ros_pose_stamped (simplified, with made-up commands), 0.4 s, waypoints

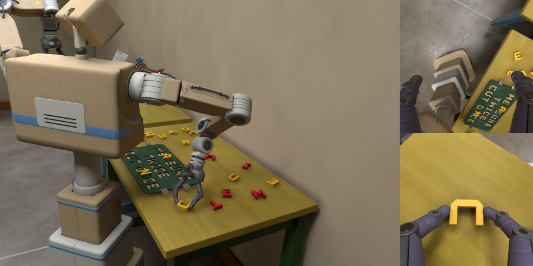R 50 -387 8, -55 10 -83, 18 98 0, 47, tips 0 -31 146, 0 32 147. L 321 383 403, 0 0 -100, 95 -31 0, 126, tips 0 75 146, 0 -74 147. Base. Camera -952 -719 701, 90 26 -36, 29 -95 5
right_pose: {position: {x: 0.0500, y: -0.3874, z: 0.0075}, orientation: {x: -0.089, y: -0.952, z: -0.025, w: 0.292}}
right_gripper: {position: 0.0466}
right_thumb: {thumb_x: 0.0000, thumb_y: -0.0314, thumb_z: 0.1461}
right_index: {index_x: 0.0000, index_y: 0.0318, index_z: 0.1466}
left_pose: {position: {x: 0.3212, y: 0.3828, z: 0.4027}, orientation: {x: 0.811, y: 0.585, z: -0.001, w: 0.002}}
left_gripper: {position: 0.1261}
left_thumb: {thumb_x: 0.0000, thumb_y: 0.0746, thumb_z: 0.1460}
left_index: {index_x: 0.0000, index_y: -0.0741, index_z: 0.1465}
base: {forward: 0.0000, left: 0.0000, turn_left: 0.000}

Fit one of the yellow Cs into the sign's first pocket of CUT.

right_pose: {position: {x: 0.0652, y: -0.3685, z: 0.0424}, orientation: {x: 0.000, y: -0.961, z: -0.058, w: 0.269}}
right_gripper: {position: 0.0291}
right_thumb: {thumb_x: 0.0000, thumb_y: -0.0164, thumb_z: 0.1425}
right_index: {index_x: 0.0000, index_y: 0.0103, index_z: 0.1411}
left_pose: {position: {x: 0.3210, y: 0.3829, z: 0.4028}, orientation: {x: 0.811, y: 0.585, z: -0.001, w: 0.002}}
base: {forward: 0.0000, left: -0.0003, turn_left: 0.000}
